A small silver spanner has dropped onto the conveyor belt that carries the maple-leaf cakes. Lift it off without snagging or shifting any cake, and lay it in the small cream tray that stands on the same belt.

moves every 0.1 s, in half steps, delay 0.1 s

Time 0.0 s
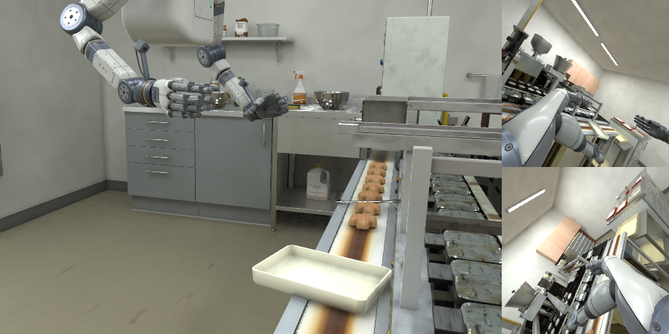C511 R478507506600501493493505400096t515488623i521606624m504606625r487607622l472604602e392469568 L509524614470513406416543533096t515512623i521394624m504394625r487393622l472396602e465483689

hold
Rm500498500
Ri498500500m500481499r500489501l500498501
Ri496500500m500456485r500458494l502476507
Ri495500500m502446462r502437467l506446496
Rm502461457r503451448l507440468
Ri498500500m502484470r502479458l505464455
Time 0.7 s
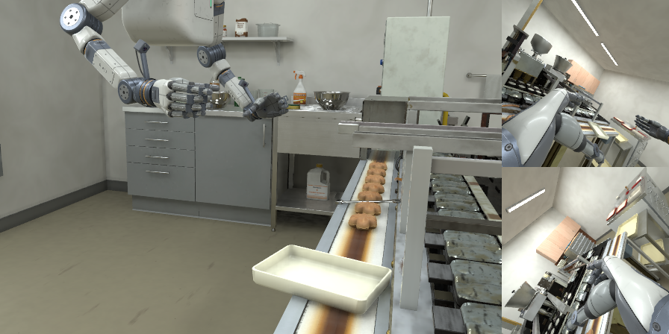C511 R478507505600501493493505400075t515488623i517605624m505552598r489548601l476560605e392469568 L509524614470513406416543533096t515512623i521394624m504394625r487393622l472396602e465483689

Rl501490466
Rm500499494l500501485
Rm500500496r500500498
R500502500r500500498l500501497 L500502500
R500506500r500500498e500506500 L500506500e500506500
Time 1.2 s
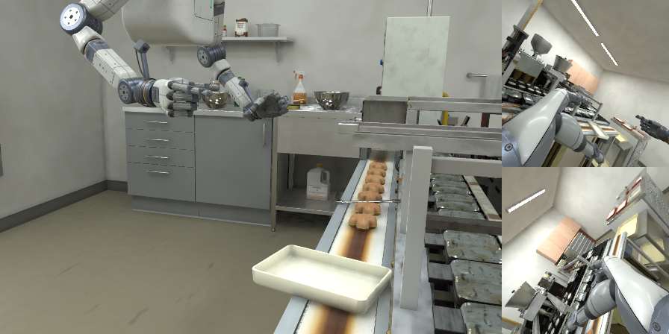C511 R478507505600501493493505400072t515488623i515606624m506544575r490539569l478539561e392469568 L509524614470513406416543533096t515512623i521394624m504394625r487393622l472396602e465483689

R500512500r500500498e500514500 L500514500e500514500
R500520500e500520500 L500520500e500520502
R500526500r500501499l501500500e500526500 L500524500e500526502
R500532500r500501499e500532500 L500532500e498532500
R500538500e500538500 L500538500e500538500
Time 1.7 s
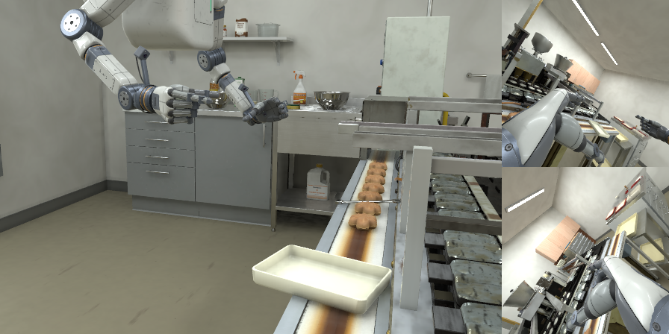C511 R478512505600501493493505400072t515488623i515606624m506544575r490540567l479539560e392475568 L509529614470513406416543533096t515512623i521394624m504394625r487393622l472396602e466490689

R500542500e500542500 L500542500e502542498
R500548500e502544498 L500550500e504544496
R500548500e502544498 L500548500e504544494
R500544500e502542498 L500544500e502542496
R500542500e500540500 L500540500e500540500
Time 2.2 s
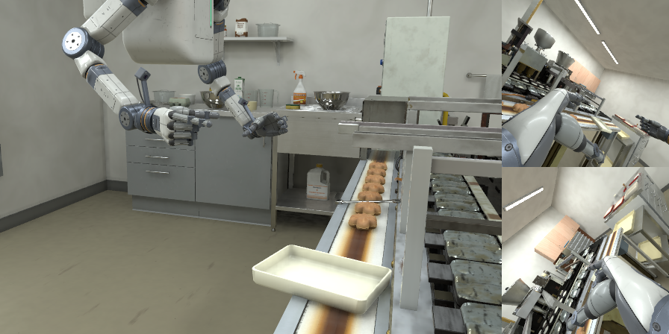C511 R478526505600501493493505400072t515488623i515606624m506544575r490540567l479539560e392487568 L509543614470513406416543533096t515512623i521394624m504394625r487393622l472396602e466501688

R500540500e500540500 L500538500e500540502
R500540500e500540500 L500540500e500540502
R500538500e500540500 L500540500e500540500
R500540500e500540500 L500542500e500540498
R500540500e500540500 L500540500e500540500
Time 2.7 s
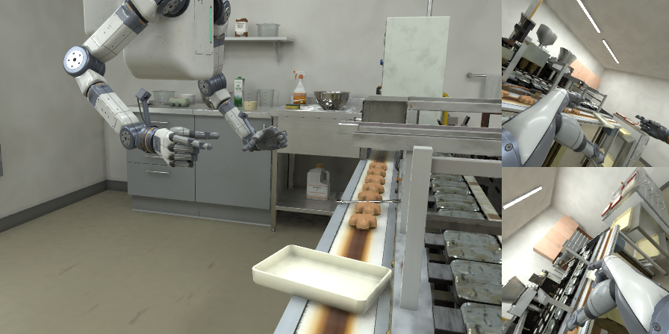C511 R478536505600501493493505400072t515488623i515606624m506544575r490540567l479539560e392498567 L509553614470513406416543533096t515512623i521394624m504394625r487393622l472396602e466512688

R500542500e500542500 L502540500e500540500
R500538500e500540500 L500538500e500540502
R500538500e498540502 L500538500e498540502
R500542500e500540500 L500542500e500542500
R500542500e500542500 L500542502e500542500
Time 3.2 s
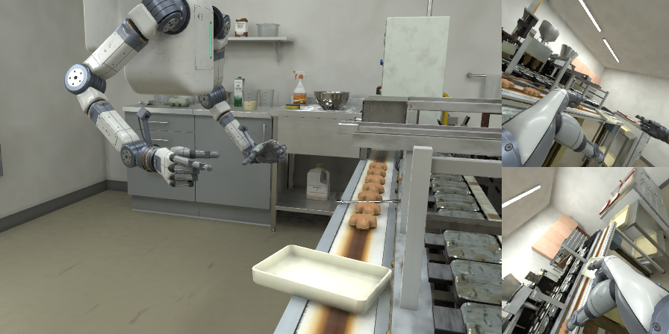C511 R478547505600501493493505400072t515488623i515606624m506544575r490540567l479539560e392510568 L509564613470513406416543533096t515512623i521394624m504394625r487393622l472396602e466524688

R500544500e500542500 L500544500e500542498
R500542500e500540500 L500542500e500540500
R500540500e500540500 L500538500e500540500
R500538500e500538500 L500538500e500538502
R500538500e500538500 L500538500e500538500
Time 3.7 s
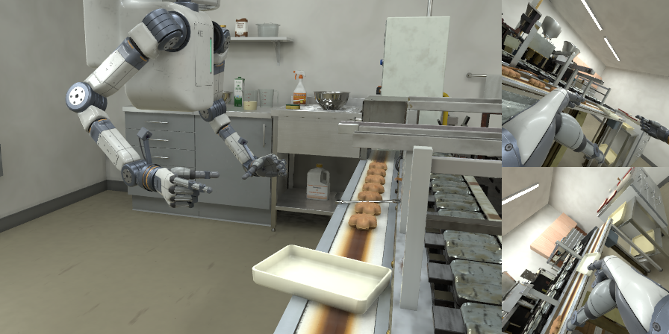C511 R478559505600501493493505400072t515488623i515606624m506544575r490540567l479539560e392521567 L509575614470513406416543533096t515512623i521394624m504394625r487393622l472396602e466535688

R500538500e500538500 L500540500e500540500
R500538500e500540500 L500540500e500540500
R500538500e498538502 L500538500e500538502
R500540500e498540502 L500538500e498540502
R500540500e500540500 L500540500e498540500
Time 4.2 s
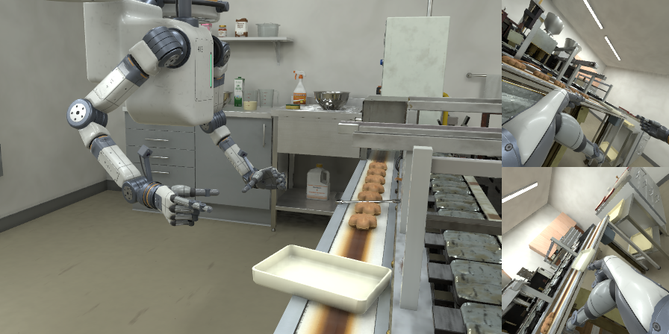C511 R478569505600501493493505400072t515488623i515606624m506544575r490540567l479539560e392532568 L509586614470513406416543533096t515512623i521394624m504394625r487393622l472396602e466546688

R500544500e500542500 L500544500e500542498
R500540500e500540500 L500540500e500540500
R500538500e500540500 L500538500e500540500
R500540500e500540500 L500540500e500540500
R500542500e500540500 L500542500e500540500
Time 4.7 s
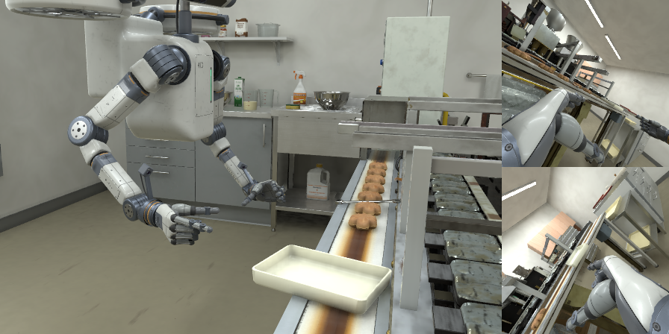C511 R478581505600501493493505400072t515488623i515606624m506544575r490540567l479539560e392543568 L509597614470513406416543533096t515512623i521394624m504394625r487393622l472396602e466557688

R500540500e500540500 L500540500e500540500
R500538500e498538500 L500536500e500538502
R500540500e500540500 L500538500e500540502
R500540500e500540500 L500540500e500540500
R500540500e500540500 L500542500e500540498
